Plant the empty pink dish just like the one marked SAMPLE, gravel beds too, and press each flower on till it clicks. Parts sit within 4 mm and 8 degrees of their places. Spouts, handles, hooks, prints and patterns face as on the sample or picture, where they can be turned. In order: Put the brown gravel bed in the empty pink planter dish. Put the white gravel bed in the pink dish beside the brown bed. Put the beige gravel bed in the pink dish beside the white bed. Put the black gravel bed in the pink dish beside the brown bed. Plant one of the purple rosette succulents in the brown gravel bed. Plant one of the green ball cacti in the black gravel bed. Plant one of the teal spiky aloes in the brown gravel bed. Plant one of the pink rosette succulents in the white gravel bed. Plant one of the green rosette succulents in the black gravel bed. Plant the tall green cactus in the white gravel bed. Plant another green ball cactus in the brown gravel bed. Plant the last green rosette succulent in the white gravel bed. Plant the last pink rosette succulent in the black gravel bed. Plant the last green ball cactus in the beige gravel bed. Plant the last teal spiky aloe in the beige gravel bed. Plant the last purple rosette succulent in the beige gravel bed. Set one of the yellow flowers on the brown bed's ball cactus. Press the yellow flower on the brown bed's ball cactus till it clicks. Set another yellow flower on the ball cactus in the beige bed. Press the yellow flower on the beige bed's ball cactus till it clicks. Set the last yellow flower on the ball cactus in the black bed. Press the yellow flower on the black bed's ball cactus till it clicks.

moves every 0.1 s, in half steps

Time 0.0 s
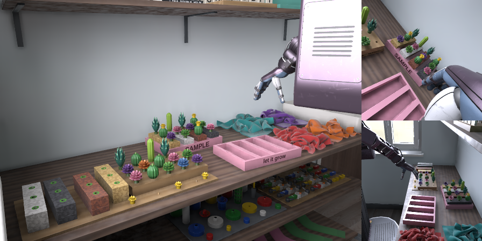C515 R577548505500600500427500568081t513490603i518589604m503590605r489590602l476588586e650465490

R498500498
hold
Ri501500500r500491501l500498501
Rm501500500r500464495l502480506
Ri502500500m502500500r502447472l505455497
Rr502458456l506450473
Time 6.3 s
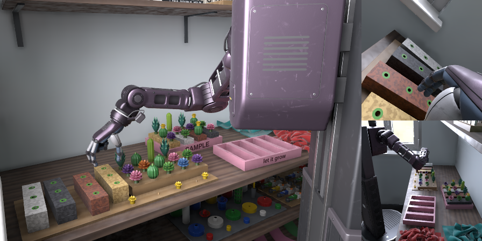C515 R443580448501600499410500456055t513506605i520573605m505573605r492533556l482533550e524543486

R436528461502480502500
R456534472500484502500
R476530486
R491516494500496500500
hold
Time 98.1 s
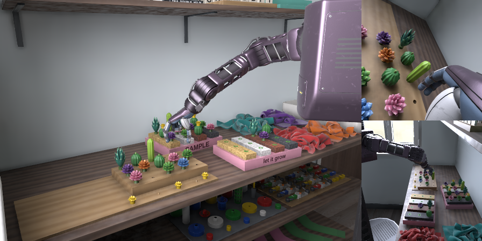C515 R494580491500600500403500522060t513503604i520575605m506576606r492533555l483533550e574507516

R464538472
R484524487
hold
hold
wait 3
R504500499
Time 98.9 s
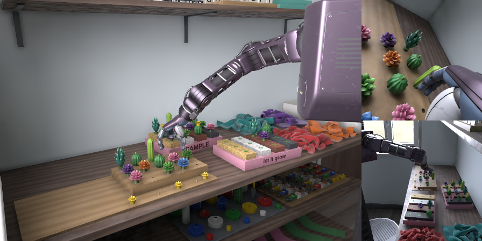C515 R491584489500600500403500522060t513503604i520575605m506576606r492533555l483533550e567511514

hold
hold
hold
R501522496t500508501i500495500m500494500
R501542496502498498500t500514501i500489500m500488500
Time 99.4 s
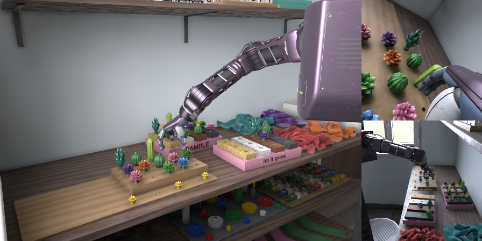C515 R492586489500600500403500522057t513505604i520574605m506574606r492533555l483533550e567511514

R500546498i500489500m500488500
R500536500500500500500t500510500i500488500m500487500
R500520498t500508500i500495500m500494500
R500508498t500498500i500494500m500499500
Rt500505498i500498499m499497498
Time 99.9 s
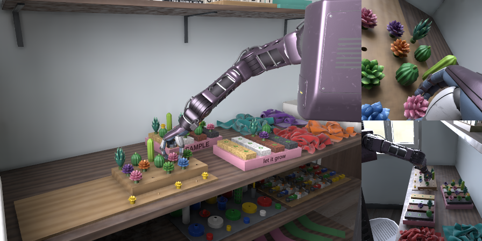C515 R491593489500600500402500522034t513515605i520561606m506562606r492533555l483533550e565515513

Rt501511497i499495499m499494498r499501498l500500498
Rt501518496i499495499m500492498r500500497
Rt501516497i499494499m500493498l500500498
Rt501516497i499493499m500492498r500500498l500500498
Rr500500498
Rr500500498l500500498
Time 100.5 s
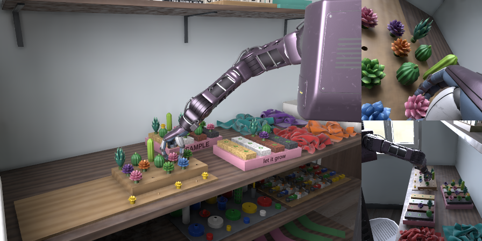C515 R491594489500600500402500522032t513516604i520560605m505561605r492533551l482533547e565516513

R500490498
R500470498r500500498l501501498
R500442498
R500416498e518454513
R517408505500502500500i499493498r499501499l500500498
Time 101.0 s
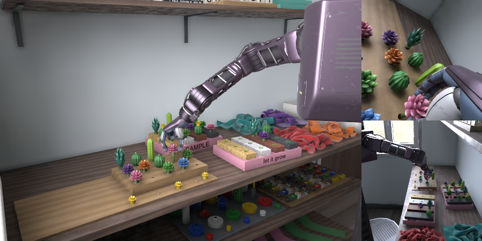C515 R491583489500600500402500522032t513516604i520560606m505561605r492533549l483534544e568510514

R544418517
R574440531500502500500
R595466540500504500500
R604486544r500501499l500501500
R606496544500504500500
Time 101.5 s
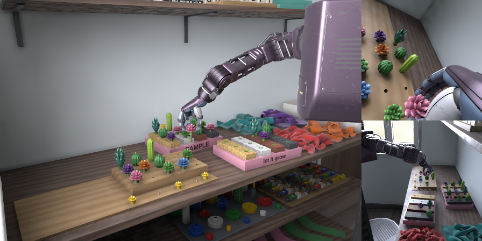C515 R510570497500600500403500524032t513516604i520560605m505561605r491534548l482534543e591503518

R606500546
R606502546500504498500
R606504546500504498500
R606504546500504500500e607480457
R608504548500504500500e598476449
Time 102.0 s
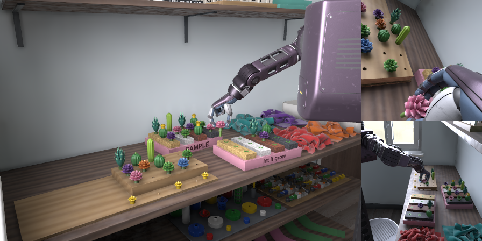C515 R538571510500600500404500528032t513516604i520560605m505561605r491535547l482535543e621499510

R606506548e581468451
R602514545500502498500
R596520542500504498500
R577528535
R553536525
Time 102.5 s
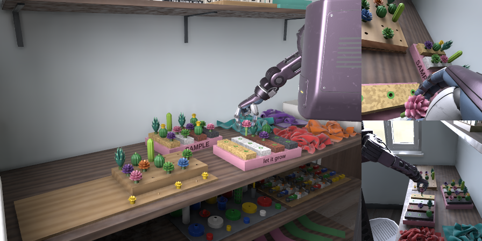C515 R563575521500600500405500530032t513516604i520560605m505561605r491535547l482535543e635489501

R526532512
R510518504
hold
hold
hold
hold
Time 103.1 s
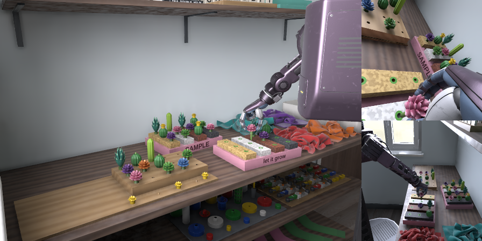C515 R567579523500600500405500530032t513516604i520560605m505561605r491535547l482535543e634489501

R496500497
R494500497
R494500497
hold
hold
Rt500515497r500501499
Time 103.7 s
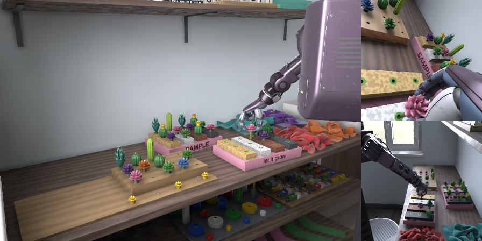C515 R566579523500600500405500530032t513516604i520560605m505561605r491535547l482535543e634489501

R498504498
R499510496
R499512496
R496512497
R496510501
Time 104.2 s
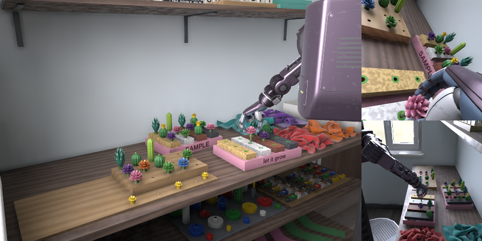C515 R566582523500600500405500530032t512516604i520560605m505561605r492536547l482535543e634491501

R494510501
R496510501
R498512500
R498512498
R499512496
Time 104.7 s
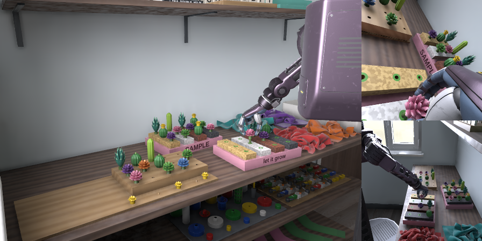C515 R566585523500600500405500530032t512516604i520560605m505561605r492536547l482535543e633494502

R498514498
R498514498
R498514498
R498514498
R498514500
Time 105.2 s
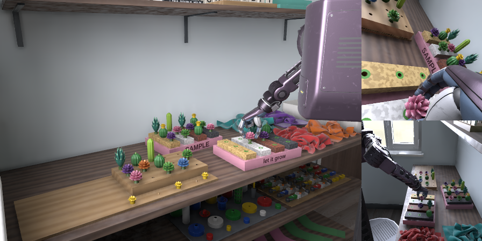C515 R566587523500600500405500530032t512516604i520560605m505561605r492536547l482535543e633497502

R498516498
R498514498
R498512498
R498508500
hold
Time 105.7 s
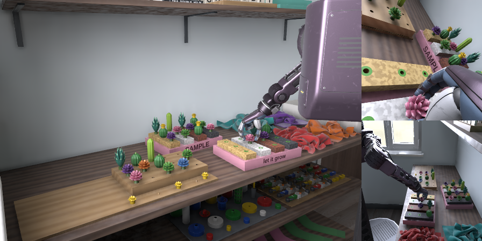C515 R566590523500600500405500530032t512516604i520560605m505561605r492536547l482535543e633499503

hold
R500504498500502500500t501510498i499495499m501495498
Rt500502500i500499500m500499500
R500502498t500499500i500502500m500502500
R498498498t500497500i500504500m500503500
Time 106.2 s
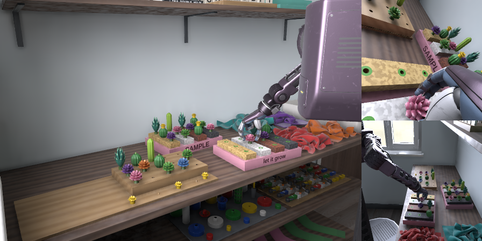C515 R566590523500600500405500531035t512515604i520562605m505563605r492536547l482535543e634499502

R498484500t500494500i500507500m500507500r500500501l500500501
R494468497t501486500i500514500m500515500r500500503l500498502
R480456488500498500500t501490500i500511500m500511500r500499503l500498504
R457454481r500498505l500499503
R428464468500496500500t500499500r500499503
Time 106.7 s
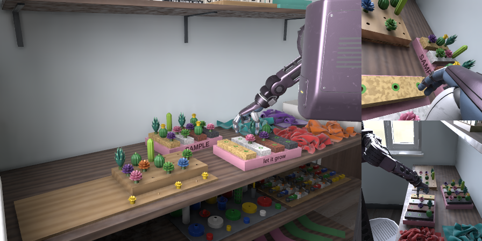C515 R560581521500600500405500530060t512503604i520575605m505576605r492534552l482533547e634495502

R404478458500496500500r500500503l501500501
R390488453500496500500r500500502l501500501
R386492453500496500500l500500501
R388494453500494500500r500500502l500500501
R389496451500494500500l500500501
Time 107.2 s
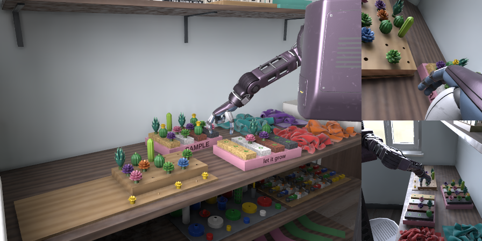C515 R533578509500600500403500526061t512503605i520575605m505576605r492534555l482533548e618503511

R389498451r500500501l500500501
R391502451502496500500l500500501
R396510454502496500500
R408518458500496500500
R430528468l501500501
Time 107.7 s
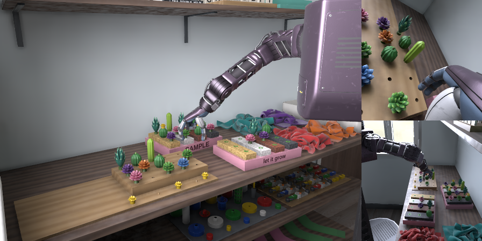C515 R507581498501600500403500523061t512503605i520575605m505576605r492534555l482533549e586502518

R455532478500498502500
R480522488
hold
hold
hold
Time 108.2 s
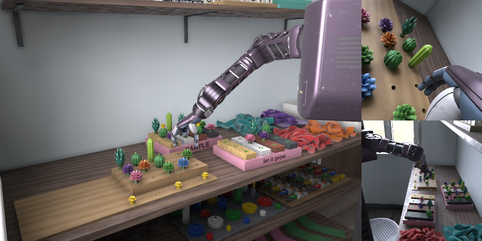C515 R503585496500600500402500522061t512503605i520575605m505576605r492534555l482533550e577504517

hold
hold
R504498499
hold
hold
hold
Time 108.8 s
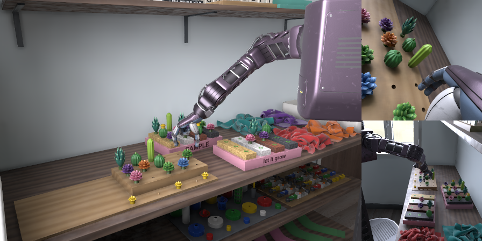C515 R504584496500600500402500522061t512503605i520575605m505576605r492534555l482533550e578504517

R498522500t500506500i500493500m500494500
R498544500t500512500i500487500m500488500
R500548498t500511500i500487500m500488500
R500536498t500511500i500488500m500488500
R500520498t500510500i500495500m500495500
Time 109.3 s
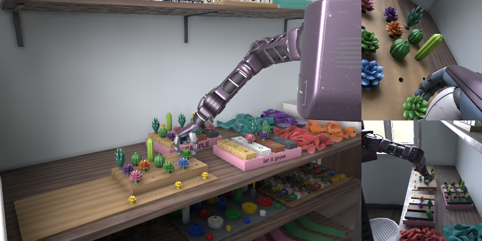C515 R503593497500600500402500522033t512515605i520560605m505561605r492534555l482533550e575508516

Rt500498500i499500500m500495500
Rt501502499i499498499m500498499
Rt502508498i499494499m500495498r500500498l500500498
Rt502516497i500493499m500494498
Rt501516497r500500497l500500498
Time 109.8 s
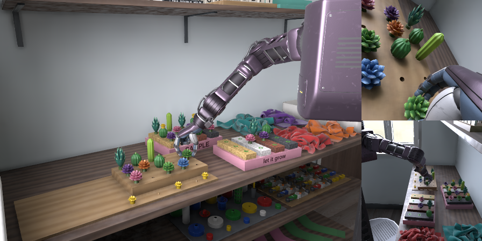C515 R503594496500600500402500522032t513515604i520559605m505560605r492534554l482533548e574509516

Rt501516497i499492499m500493499l500500498
Ri499492498r500500498
Rm500493498r500500498l501500498
R500490498
R500470498r500500498l500501498
R500444498
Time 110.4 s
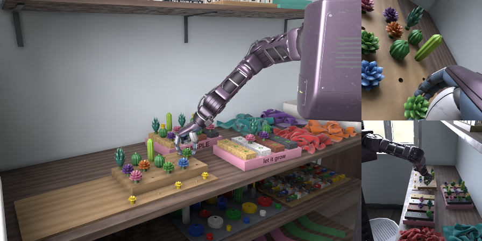C515 R503591496500600500402500522032t513515604i520559605m505560605r492534550l482534545e575508516

R500420498r500500498l500500498
R519416505
R555428521500502498500
R585450536r500501499l500501499
R600466543500502500500
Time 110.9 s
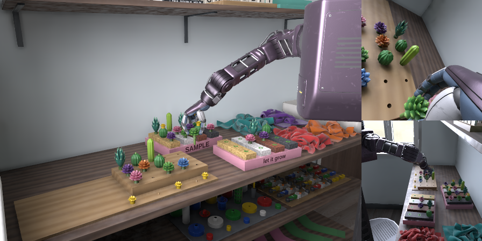C515 R513574501500600500403500523032t513515604i520559605m505560605r492534548l482534543e593502517

R604480544
R604486544500502500500e632510461
R604490544500504500500t500516497r499501499e622510451
R604490544e610500445
R604490546500502498500e597490443
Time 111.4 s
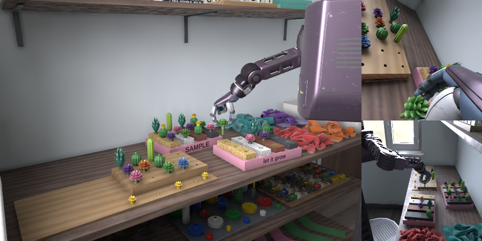C515 R540570513499600500403499525032t512515604i520559605m505560605r491535547l482535543e626503507

R604490546500502498500
R602490545500504500500
R604490548e560464445
R602490545e552476446
R604492546500502498500e547492447
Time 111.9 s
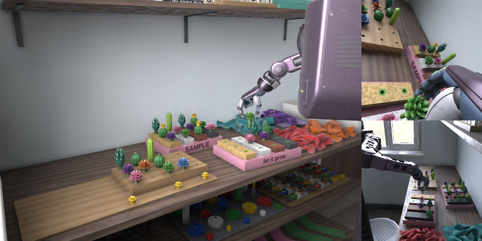C515 R567567525499600500404499528032t512515604i520559605m505560605r491536547l482535543e644496493

R602496545e541516450
R602504545500502500500t502516497r500501500e536534451
R596522542500502500500
R583540536
R559550526502502498500
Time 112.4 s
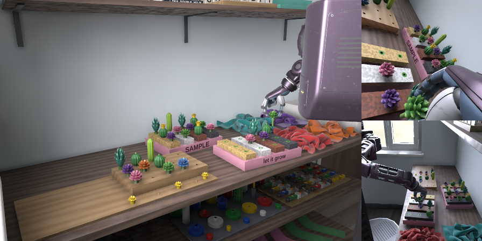C515 R593571537499600500405499530032t512515604i520559605m505560605r491536547l482535543e652504482

R534554516
R513542506
R502522500
hold
hold
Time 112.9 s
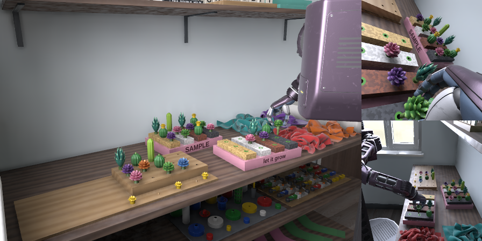C515 R598579539500600501405499531032t512515604i520559605m505560605r491536547l482535543e652510481

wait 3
R496498499
hold
hold
R496500497
hold
hold
Rt503516497
R498506498
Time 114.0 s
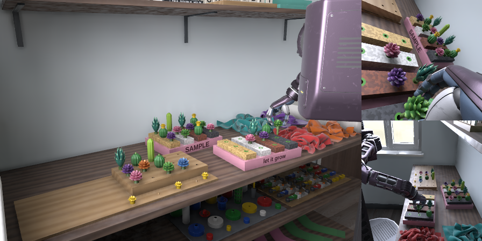C515 R597579539500600501405500531032t512515604i520559605m505560605r491536547l482535543e652510482

R498510498
R496512499
R496510501
R493510503
R493510503
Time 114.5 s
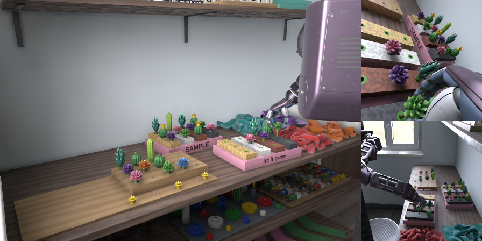C515 R597582540500600501405500531032t513515604i520559605m505560605r491536547l482535543e651512482

R496510499
R498510498t500516497
R498510498
R498512498
R498514498
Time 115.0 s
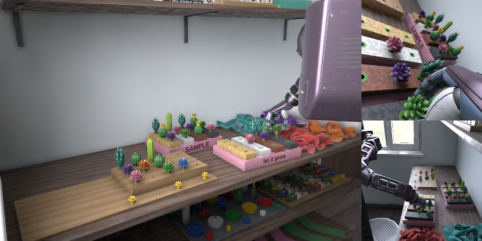C515 R597585540500600501405499531032t512515604i520559605m505560605r491536547l482535543e650513483

R498514498498500500500
R498514500
R498516500
R498516498
R498514498
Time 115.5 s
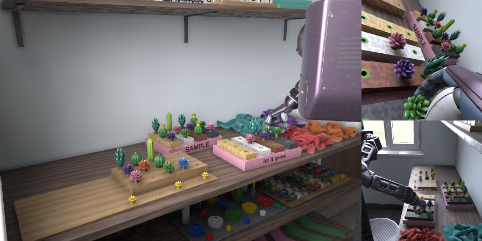C515 R597588540500600500405500531032t512515604i520559605m505560605r491536547l482535543e650515483

R498514498
R498512498
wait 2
Rt501510499i499495499m500496499
R498502498t500502500i500499500m500499500
R498500498t500499500i500502500m500501500
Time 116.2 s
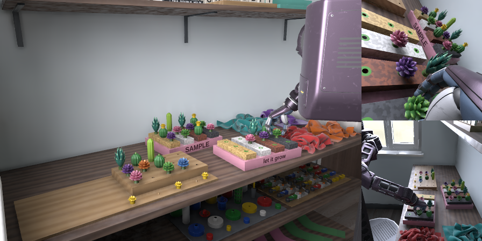C515 R597589540500600500405500531033t512514605i520559605m505560605r491536547l482535543e649516483

R498498498t500497500i500504500m500504500
R498486498t500494500i500508500m500508500r500500501l500500501
R498468498t500493500i500509500m500509500r500498503l500500502
R498446498t501497500r500499502l501498503
R494428497r500499505l501498504
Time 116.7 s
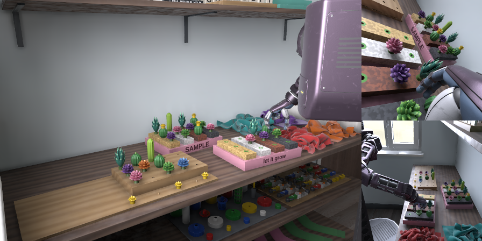C515 R597582540500600500405500531050t512508605i520569605m505570605r491535550l482533545e651512483

R477418492500498500500l500499502
R454420482l500500501
R423444473500498500500r500500502l500500501
R402472465500498500500
R393492462l500500501
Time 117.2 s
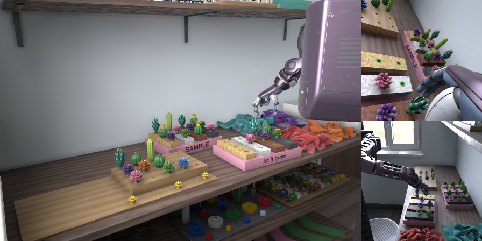C515 R581568534500600500404500529050t513508604i520570605m505571605r492534554l482533548e650500486

R391498460500498500500r500500501l500500501
R393498460l500500501e448480556
R391498458500498500500l501500501e446500554
R391500460r500499501l501500501
R391500460500498502500
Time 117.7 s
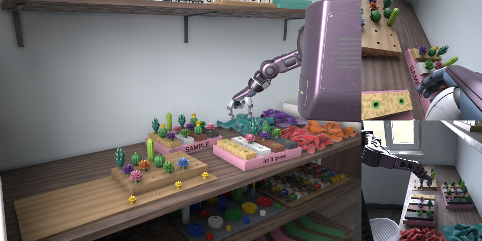C515 R553568524500600500404500527050t513508604i520570605m505571605r492534555l482533549e636496500

R393498460500498502500l500500501
R395498460500498500500
R393498460500498500500
R393500460
R393500460500498500500
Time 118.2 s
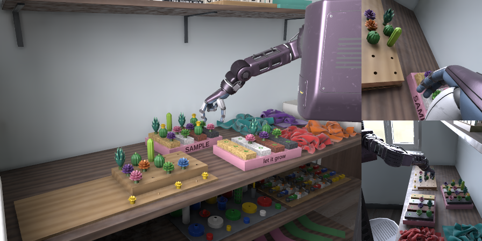C515 R526567514500600500403500525050t513508604i520570605m505571605r492533556l482533550e615500513

R393500460
R393498460500498500500
R395498460
R395500460500498502500e388502506
R395500460500498502500e387496497
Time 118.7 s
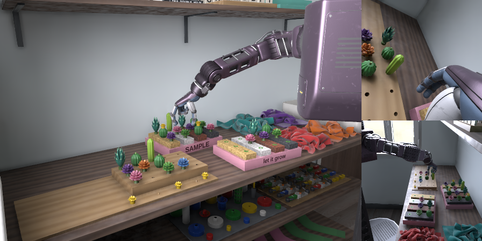C515 R499567504500600500403500524050t513508604i520570605m505571605r492533556l482533550e586502518

R393500460e390498490
R397506461502498500500
R405512462
R413520465
R436528473
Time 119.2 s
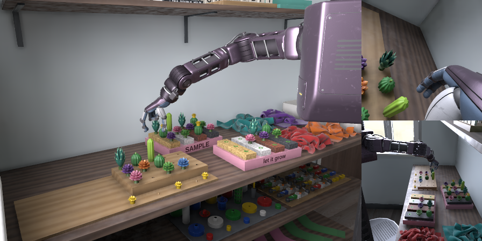C515 R474571494500600500403500523050t513508604i520570605m505571605r492533556l482533550e559503512

R462534484500498500500
R485522493
R496508497500500502500
hold
hold
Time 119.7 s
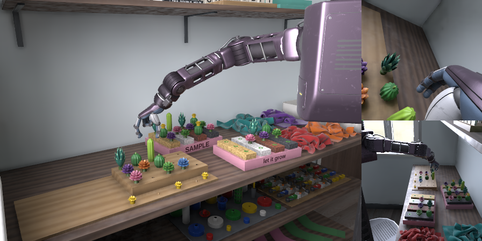C515 R471575493500600500402500522050t513508604i520570605m505571605r492533556l482533550e553506510

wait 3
R505498497
hold
hold
R502498498
hold
hold
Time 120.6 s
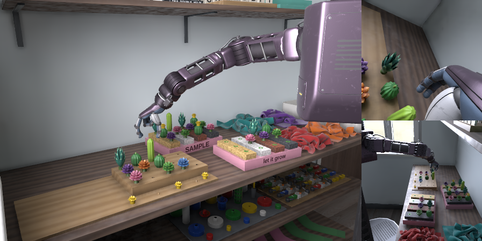C515 R471575493500600500402500522050t513508604i520570605m505571605r492533556l482533550e554506510

R502522498t500512500i499488500m500488500
R502544500
R502548500t500511500i500488500m500488500
R502536498t500510500i500488500m500488500
R501518496t500510500i500495500m500495500
